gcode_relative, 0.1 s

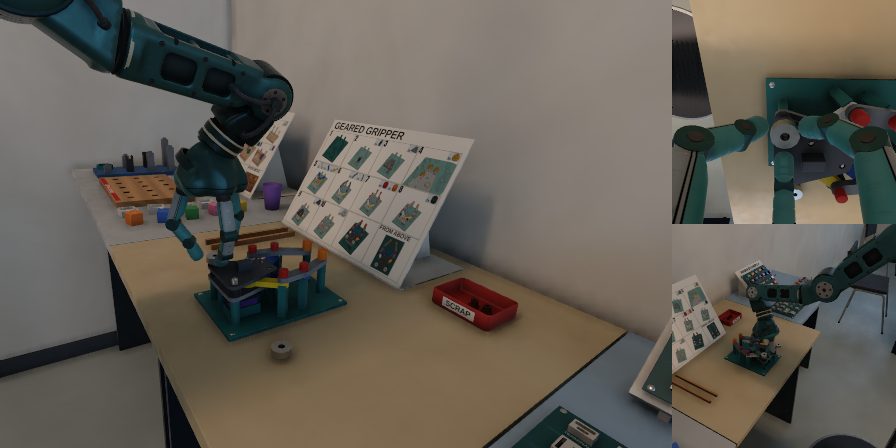R 484 96 88, 1 0 -100, 91 -42 1, 31, tips 0 -25 152, 21 12 152, -20 12 152. Base. Camera 333 -452 318, 53 79 -31, 84 -53 7

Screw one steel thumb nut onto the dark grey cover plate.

G91 G1 X0.0 Y0.0 Z0.0 A-0.1 B0.0 C11.3 S31.0
